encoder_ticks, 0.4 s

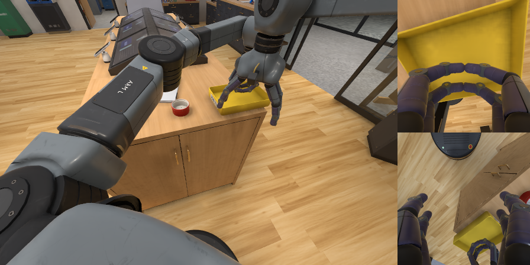R joints 133 15 -120 87 -47 80 146, 529 75 183, 0 0 -100, 0 100 0, 151, tips 22 -87 176, 22 87 176, -22 87 176, -22 -87 176. L joints 100 16 -106 33 -74 90 -45, 813 159 70, 1 1 -100, 50 -87 0, 0, tips 22 10 156, 22 -7 156, -22 -8 155, -22 7 155. Torso joints 593. Camera 120 36 484, 59 32 -74, 47 -88 0
3563,2222,684,3037,1512,2960,3715,151,22,-87,176,22,87,176,-22,87,176,-22,-87,176,3182,2235,837,2421,1206,3074,1534,0,22,10,156,22,-7,156,-22,-8,155,-22,7,155,593

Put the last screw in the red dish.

3563,2222,684,3038,1511,2960,3715,151,22,-87,176,22,87,176,-22,87,176,-22,-87,176,3251,2445,815,2716,1200,3058,1608,0,22,7,154,22,-3,154,-22,-4,154,-22,3,153,594
